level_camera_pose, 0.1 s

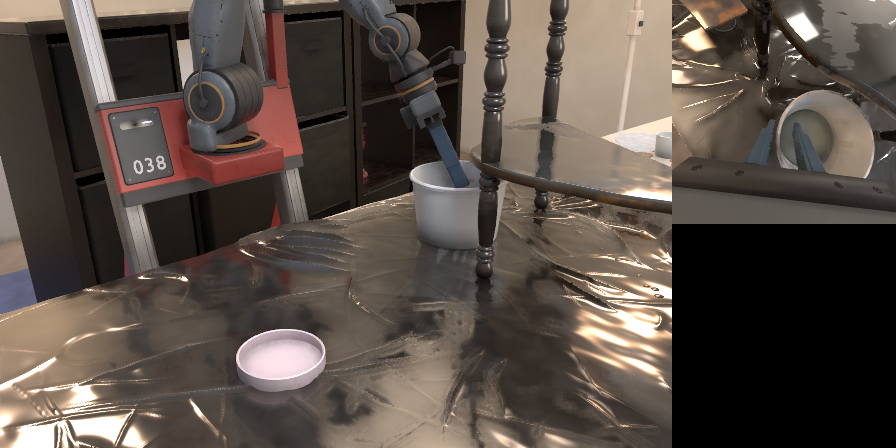R 210 331 1038, 41 90 -14, -11 -11 -99, 33. Camera 412, -1 37 93, 100 4 0
R553583510541590486489489401033

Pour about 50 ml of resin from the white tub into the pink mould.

R553584509541590486489489401030
